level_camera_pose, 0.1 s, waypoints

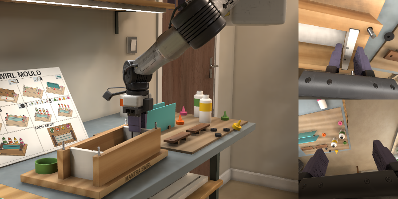R 134 -128 1981, 0 100 0, 52 0 85, 94. L -36 286 1215, 0 100 0, 46 0 89, 28. Base. Camera 388, 0 16 99, 100 0 0
R534468745500600500552500585094 L491571554500600500546500589028 B500500500

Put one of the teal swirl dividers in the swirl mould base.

R534468745499600500552501585094 L493560560500600500555500583034
